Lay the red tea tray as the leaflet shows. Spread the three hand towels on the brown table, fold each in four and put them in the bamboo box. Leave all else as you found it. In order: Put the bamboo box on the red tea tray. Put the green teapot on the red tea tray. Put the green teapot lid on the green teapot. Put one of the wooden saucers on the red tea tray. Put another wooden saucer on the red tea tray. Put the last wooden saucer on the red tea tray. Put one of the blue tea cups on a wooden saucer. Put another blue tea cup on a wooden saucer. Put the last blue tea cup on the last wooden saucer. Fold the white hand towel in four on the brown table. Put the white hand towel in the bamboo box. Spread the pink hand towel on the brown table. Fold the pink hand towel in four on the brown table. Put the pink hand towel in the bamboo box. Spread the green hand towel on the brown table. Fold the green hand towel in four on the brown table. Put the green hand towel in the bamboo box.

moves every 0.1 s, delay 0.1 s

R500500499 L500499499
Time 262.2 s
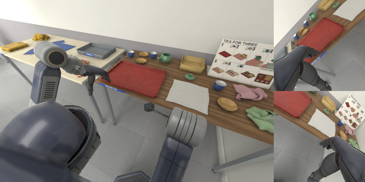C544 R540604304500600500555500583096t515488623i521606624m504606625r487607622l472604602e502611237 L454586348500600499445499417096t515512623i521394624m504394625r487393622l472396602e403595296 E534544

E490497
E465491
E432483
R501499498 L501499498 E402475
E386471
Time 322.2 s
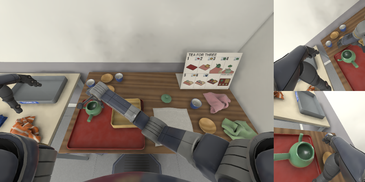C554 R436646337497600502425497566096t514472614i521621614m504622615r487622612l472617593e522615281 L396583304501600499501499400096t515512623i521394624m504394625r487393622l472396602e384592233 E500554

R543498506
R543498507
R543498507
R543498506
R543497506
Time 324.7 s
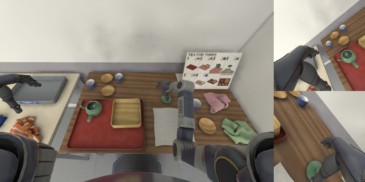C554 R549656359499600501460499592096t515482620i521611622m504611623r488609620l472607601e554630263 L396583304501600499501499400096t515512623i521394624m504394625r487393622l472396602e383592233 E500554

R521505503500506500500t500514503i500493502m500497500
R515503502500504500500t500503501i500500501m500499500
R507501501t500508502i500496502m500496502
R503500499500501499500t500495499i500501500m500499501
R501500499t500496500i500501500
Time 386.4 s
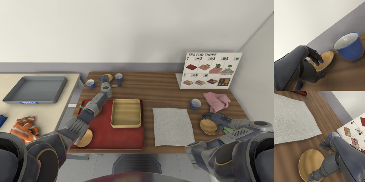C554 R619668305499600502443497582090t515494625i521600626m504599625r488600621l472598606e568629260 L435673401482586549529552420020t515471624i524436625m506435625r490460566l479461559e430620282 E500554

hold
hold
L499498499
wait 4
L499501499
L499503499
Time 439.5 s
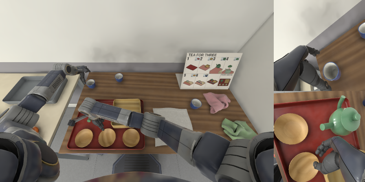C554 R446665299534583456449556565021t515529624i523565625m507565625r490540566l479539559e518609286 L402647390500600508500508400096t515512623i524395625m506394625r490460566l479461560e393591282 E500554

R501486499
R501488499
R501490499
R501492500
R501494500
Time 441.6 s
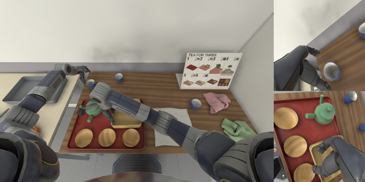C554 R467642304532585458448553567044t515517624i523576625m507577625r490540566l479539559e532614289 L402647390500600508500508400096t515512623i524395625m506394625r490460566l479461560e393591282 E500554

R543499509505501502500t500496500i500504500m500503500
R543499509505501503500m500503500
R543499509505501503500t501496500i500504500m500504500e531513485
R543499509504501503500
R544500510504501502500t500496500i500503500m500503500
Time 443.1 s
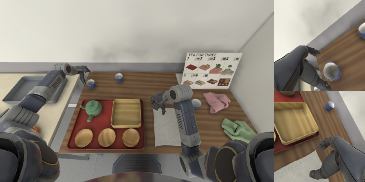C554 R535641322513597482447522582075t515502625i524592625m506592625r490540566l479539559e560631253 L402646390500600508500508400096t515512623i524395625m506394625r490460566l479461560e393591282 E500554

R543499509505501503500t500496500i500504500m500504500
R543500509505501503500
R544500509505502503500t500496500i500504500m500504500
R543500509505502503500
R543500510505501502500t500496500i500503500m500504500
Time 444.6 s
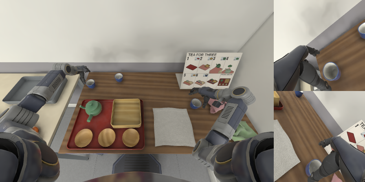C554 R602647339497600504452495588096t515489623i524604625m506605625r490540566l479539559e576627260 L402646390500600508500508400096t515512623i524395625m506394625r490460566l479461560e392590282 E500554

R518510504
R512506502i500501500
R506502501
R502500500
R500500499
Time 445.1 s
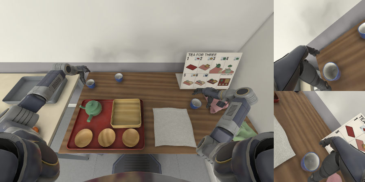C554 R610651342498600504452495588096t515488623i524606624m506606625r490540566l479539559e580625263 L402646390500600508500508400096t515512623i524395625m506394625r490460566l479461560e393590282 E500554

hold
hold
hold
R499500499
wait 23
R500502499 L500502499
R500504500 L500505500
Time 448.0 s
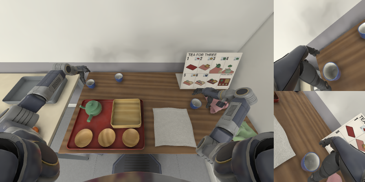C554 R609651342498600504452496588096t515488623i524606624m506606625r490540566l479539559e580625263 L402646390500600508500508400096t515512623i524395625m506394625r490460566l479461560e393590282 E500554

R500507501 L500509501
R501509502 L500512501
R501511502 L500515502499500500500
R501512502501500501500 L499516502
R500513502 L500516501499500500500
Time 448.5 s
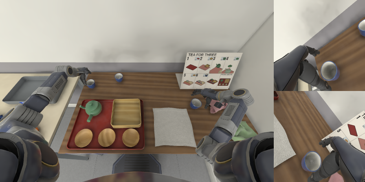C554 R610656343498600504452496588096t515488623i524606624m506606625r490540566l479539559e579625263 L401652391500600507500507400096t515512623i524395625m506394625r490460566l479461560e395592284 E500554

R500513501 L500517501
R500513500 L499517501
R500513499 L500517500
R500513499 L500516499500499501500
R500512499 L500516499e507502506
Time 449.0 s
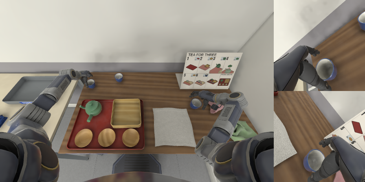C554 R610663343497600505452494588096t515488623i524606624m506606625r490540566l479539559e578626262 L401661392500600506500506400096t515512623i524395625m506394625r490460566l479461560e399595286 E500554

R500511499 L500514498
R500509499 L500511499
R500507499 L500508499
R500504499 L500505499
hold
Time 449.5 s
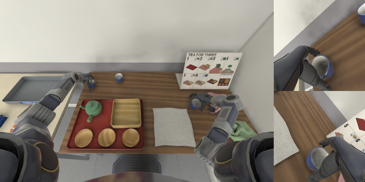C554 R610669344497600505452494588096t515488623i524606624m506606625r490540566l479539559e578626262 L401669392499600505501505400096t515512623i524395625m506394625r490460566l479461560e402597288 E500554

hold
hold
R500500499t500511501i500491501m500494500 Lt500494501i500507500m500507500
Rt500517501i500486501m500488500 Lt500489501i500512500m500513500
Ri500487500m500488500 Lt500487501i500512500m500513500
Rt500513500i500489500m500488500 Lt500487500i500512500m500513500
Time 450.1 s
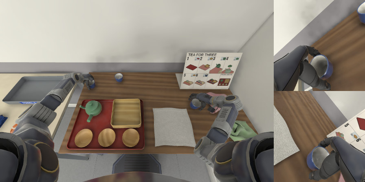C554 R610670344497600505452494588080t515501624i524594626m506597625r490540566l479539559e578626262 L401670392499600506501506400084t515504624i523405625m506403625r490460566l479461560e402597288 E500554

Ri500488500m500488500 Lt500488500i500513500m500512500
Rt500508500i500494500m500488500 Lt500489500i500506500m500511500
Rt500505500i499500500m500501500 Lt500499500i500499500m500505500
Rt501512500i499500500m500501500r500500499l500500499 Lt500494500i500502500m501500500
Rt501517499i500496500m500498499r500500497l501500497 Lt500488500i500506500m500503500r500499498l500499498
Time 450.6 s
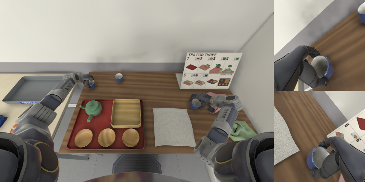C554 R610670344497600505452494588064t515508624i523586625m506588626r490540566l479539559e578626262 L401670392499600505501505400065t515495624i524414625m506415625r490460566l479461560e402597288 E500554

Rt501517499i500492500m500493499 Lt500482499i500509500m500506499r500500497l501500497
Rt501514499m500492499r500500497l501501497 Lm500507499r500500497l501499497
Rt501514499i499491500m500492499r500500497l501500498 Lt501484499m500508499r500500497l501499497
Rl500500498 Lr500500497
Rr500500497l500500498 Lt502484499i499509500r500500497l500500498
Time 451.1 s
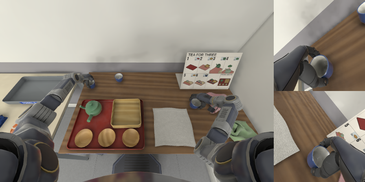C554 R610670344497600505452494588062t515511624i524587625m506589625r490540562l479540555e578626262 L401670392499600505501505400063t515493624i524415625m506414625r490460562l479460556e403597288 E500554

Lr500500497l500500498
Rr500501497l500501498
Lr500499497l500499498
hold
Rr500501498l500501498
Lr500499499l500499499
R500497499 L501498499
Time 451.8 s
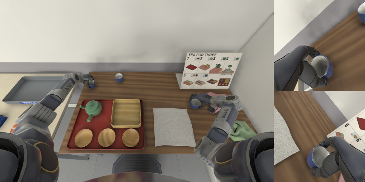C554 R610670344497600505452494588062t515511624i524587625m506589625r490541557l479541552e578626262 L401670392500600506501506400063t515493624i524415625m506415625r490459557l478459552e403597288 E500554

R500496499t500515499r499501499l500501500 L501496499
R500494499 L500494498r499499499
R500493499 L500492498
R501492499 L500492499
R500492499 L499491499
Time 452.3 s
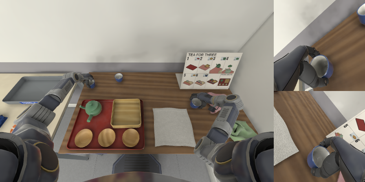C554 R610668344497600505452494588062t514511625i524587625m506589625r490542556l478542551e578626262 L401668392500600505501505400063t515493624i524415625m506415625r490458556l478458551e402597287 E500554

R500493499 L500492499
R500495499 L500494499
R500496499 L500496498
R500497499 L500496498
hold
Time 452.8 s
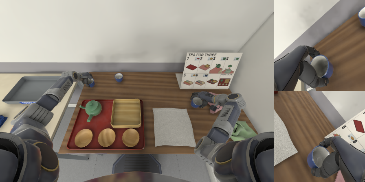C554 R610665343497600505452494588062t514511625i524587625m506589625r490542556l478542551e578626262 L401665392499600506501506400063t515493624i524415625m506415625r489458556l478458551e400596287 E500554

hold
L501499499
hold
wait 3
Le498493504
Le496489505
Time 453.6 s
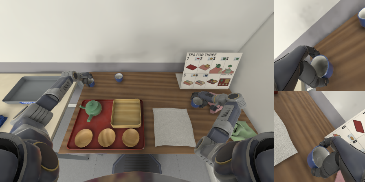C554 R610665344497600505452494588062t514511625i524587625m506589625r490542556l478542551e578626262 L401665392500600505501505400063t515493624i524415625m506415625r489458556l478458551e400596287 E500554

R500498499
R498494497 L500493498
R496488496 L501487497
R493481494 L500478496
R490475492t502515499r500501500 L501471495
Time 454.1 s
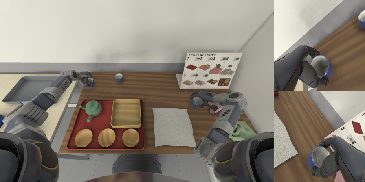C554 R608662343497600505452494588062t514511625i524587625m506589625r490542556l478542551e578626262 L401661391499600506501506400063t515493624i524415625m506415625r489458556l478458551e398593287 E500554

R487473490500499500500 L501465495e486483496
R483474489 L502462494
R478480487499497500500 L501462493
R473486485499494500500 L502466490500501499500
R470492484500492501500 L502471485500503499500
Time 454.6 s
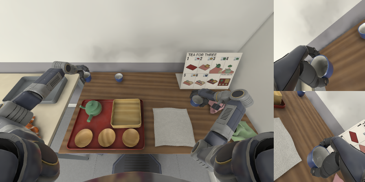C554 R601650338498600504450495587062t515511625i524587625m506589625r490543556l478542551e574628259 L402644389499600506501506400063t516493624i524415625m506415625r489458556l478458551e390585283 E500554

R468495483500491501500 L503477480499506500500
R467496482500491500500 L503484475500510500500e488495481
R466497482500491500500 L504490470500513500500
R466497483500491500500 L504494466500514500500
R467497483500492501500 L504497464500514499500
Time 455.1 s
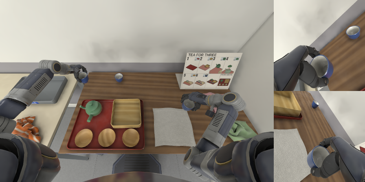C554 R581647328497600504436495576062t515511625i524587625m506589625r490543556l478542551e565631253 L404634376500600506484506401063t516493624i524415625m506415625r489458556l478458551e384583272 E500554

R467497483500492501500 L504499463499514499500
R467497482499491500500 L505499463499515500500e495506473
R467497483499491500500 L505499463500515500500e495503473
R467498483500492501500 L505499463500514500500
R467497482500492501500 L505499463500514500500
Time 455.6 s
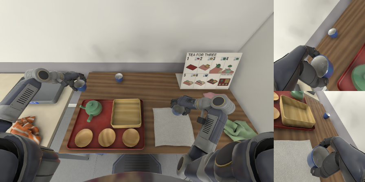C554 R563645319496600503424495565062t515511625i524587625m506589625r490543556l478542551e556632246 L406633357502600505458506409063t516493624i524415625m506415625r489458556l478458551e380586256 E500554

R467497482500491500500 L505499463499514500500
R467497483500491500500 L505499463499514500500e501503476
R467497483500492500500t500515498m500493500 L505499464499514500500t502484500i498509500r500499500e501502476
R467497483500492501500 L505499464500514499500e502502477
R468497482500492501500 L505499463500514499500
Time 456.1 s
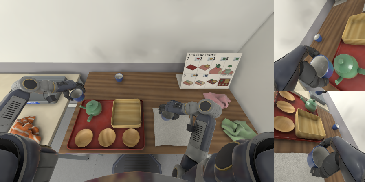C554 R544644310496600502415495553062t515511625i524587625m506589625r490543556l478542551e548631237 L408633337503600505436505423063t516493625i524415626m506415625r490457556l478458551e381589242 E500554

R468497482500491500500 L505498463499514500500
R467497483500491500500 L505498463499515500500
R467497483500492500500e492496486 L505499463499515500500e504499479
R468498483500492501500 L505499463499514500500e504497479
R468499483500492501500 L504499463500514500500e503494479
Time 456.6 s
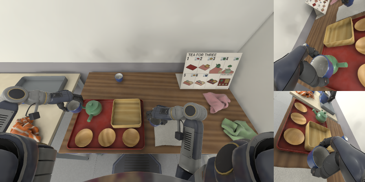C554 R526643301496600502408496538062t515511624i524587625m506589626r490543556l478542551e544629229 L411633317504600503418506443063t517493625i523415626m506415625r490457556l478458551e383590229 E500554

R467499483500493500500 L505499464500514500500t500484499m500507499e500486479
R473500486 L506499471500513500500e488457486
R481501490500499501500 L504501479499509500500e481436494
R486501492 L502502483499505500500e488451497
R487501493 L502502485500505500500e495469499
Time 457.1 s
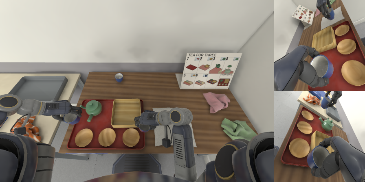C554 R512643295496600501405496531062t515511624i524587625m506589626r490543556l478542551e542627222 L413633303505600502408505461063t516493625i523415626m506415625r490457556l478458551e380574220 E500554

R483501491 L504504483500506500500e496467500
R475502488 L505511478500504500500e497460501
R470504485e502494485 L505519474500502500500t499484499i500508500e499465501
R470507485e503497487 L505526474e500480501
R474512487e501496487 L505530479e499494503
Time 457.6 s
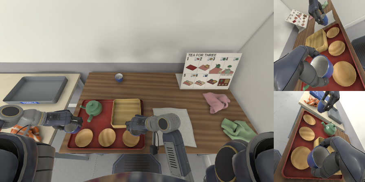C554 R500645289495600501405495531062t515511624i524587625m506589626r490543556l478542551e542625215 L414639293505600502405505469063t516493625i523415626m506415625r490457556l478458551e378555219 E500554

R482519491e499492486 L504532486e498506506
R490525495e498492487 L502533492e498517506
R497526498e498494493 L502529496e498520505
R500522499e499495492 L501523499
R502516499e499497495 L501516500
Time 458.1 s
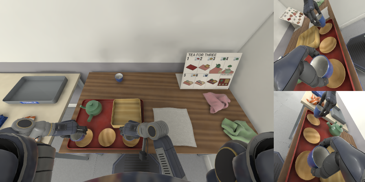C554 R491657285496600501405496531062t515511624i524587625m506589626r490543556l478542551e542621209 L416657286505600502405506469063t515493625i524415626m506415625r490457556l478458551e378558222 E500554

R502510499e499498497 L501510500
R501505499 L501504499
L501500499
hold
hold
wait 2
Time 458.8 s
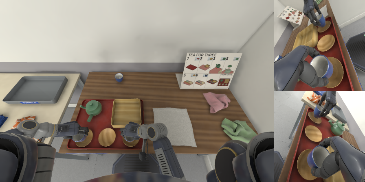C554 R491661285495600501405495531062t515511624i524587625m506589626r490543556l478542551e542620207 L416661286505600502405505469063t515493625i524415626m506415625r490457556l478458551e377562223 E500554

R502499500 L501499500t502484499
hold
hold
L501499500
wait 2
R501500500 L502500499
R501501500 L502501499
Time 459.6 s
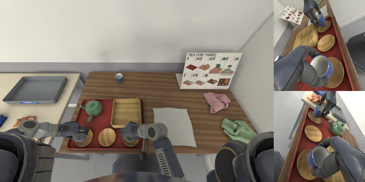C554 R492661285495600501405495531062t515511624i524587625m506589626r490543556l478542551e542620208 L416661286505600502405505469063t516493625i524415626m506415625r490457556l478458551e377563223 E500554

R502503501 L502502500
R502505501 L501504500
R502505501 L501505500
R501505500 L502505500
R501505500t502515499 L502505500
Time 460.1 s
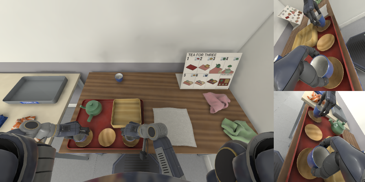C554 R492663286495600501405495531062t515511624i524587625m506589626r490543556l478542551e542621208 L416663286505600502405505469063t516493625i524415626m506415625r490457556l478458551e377564224 E500554

R502505501 L502504499
R502503501 L502502499t500484499i499509499
R502502500 L501501499
hold
L501500500
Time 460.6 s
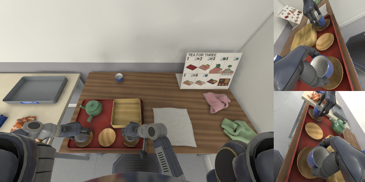C554 R492666287495600501405495531062t515511624i524587625m506589626r490543556l478542551e542621208 L417666286505600502405505469063t516493625i524415625m506415625r490457556l478458551e377566224 E500554

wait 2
L501499499
R500500499
R501501499 L501500499
R501502500 L501501499
R501502500 L501501499
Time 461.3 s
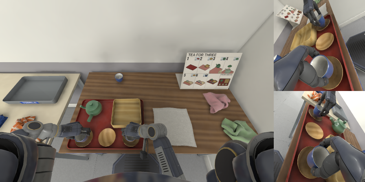C554 R492666287495600501405495531062t515511624i524587625m506589626r490543556l478542551e542621208 L417666287505600502405505469063t515493625i524415625m506415625r490457556l478458551e377567224 E500554

L501501500
R501501499 L501501500
R501502499 L501501499
L501501499
R501501499 L501501499
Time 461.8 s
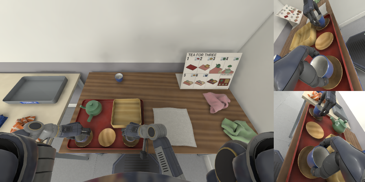C554 R492667287495600501405495531062t515511624i524587625m506589626r490543556l478542551e542621208 L417667286505600502405505469063t515493625i524415625m506415625r490457556l478458551e378567224 E500554

R501502500t500515498 L501501499
L501501500
R501501500 L501501500
R501502499 L501502500
R501503499 L500503499
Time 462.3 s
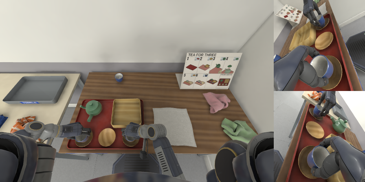C554 R492668287495600501405495531062t515511624i524587625m506589626r490543556l478542551e542621209 L417668287505600502405505469062t515493625i524415625m506415625r490457556l478458551e377568225 E500554

R501499500 L501499500
R501499500 L500499500
hold
hold
hold
hold
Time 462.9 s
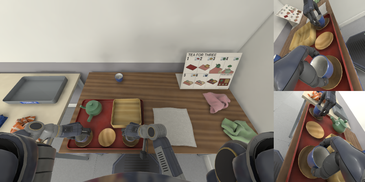C554 R492668287495600501405495531062t515511624i524587625m506589626r490543556l478542551e542621209 L416668287505600502405505469062t515493625i523415625m506415625r490457556l478458551e378568224 E500554

Rt501513499i499493500m500494499 L501500499t500486499i500507500m501506499
Rt500505500i500497500m500497500 Lt500494500i500503500m500502500
R501500499t500499500i500501500m500501500 Lt500501500i500499500m500499500
Rt500498500i500502500m500502500 Lt500502500i499498500m500498500
Rt500497500i500503500m500503500 Lt500503500i500497500m500497500
Rt500496500i500504500m500504500 Lt500504500i500496500m500496500
Rt500488500i500510500m500510500r500498503l501498502 Lt500510500i500489500m500490500r500502503l501502502
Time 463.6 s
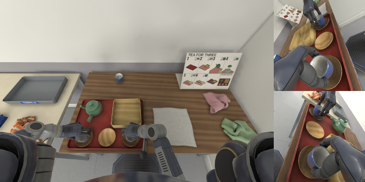C554 R492668287495600501405495531066t514508624i524588625m506590626r490543556l478542551e542621208 L417668287505600502405505469067t515495625i523413625m506413625r490457556l478458551e378568224 E500554

Rt500485500i500510501m500512500r500497504l500499503 Lt500512500i500489501m500487500r500503504l500501503
Rm500507500r500500505l501498505 Lr500502507l500502505
Ri500503500r500500504l500499503 Li500496500l500501503
Rt501499500r500500502 Lr500500504
Rr500500502l500500502 Ll501500502
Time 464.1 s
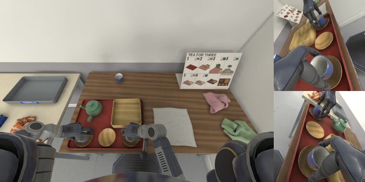C554 R492668287495600501405495531094t514492624i524601626m506602626r490541561l478540556e542621208 L417668286505600502405505469094t515508624i524399626m506399625r490460563l478460556e378568224 E500554

Rr500500502 Lr500500502
Lr500500502
Rr500500502l500500502 Ll500500502
hold
R501496499 L501493500
R501491499r500499501l501499501 L501486500
R500486499 L501476499
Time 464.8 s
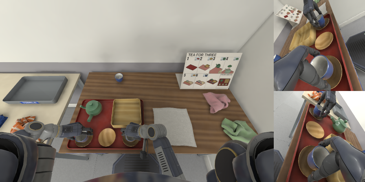C554 R492668287495600501405495531095t515492624i524601626m506602626r490541565l478540559e542621208 L417667287505600502405505469095t515508624i524398626m506398625r490460566l478460559e378568224 E500554

R500481500 L501469499e500477493
R501477500 L501462499e500471494
R502475500e501504504 L501459500e502469493
R501474500e501506508 L502460502e503472494
R501474500 L503464505500499500500e503476497
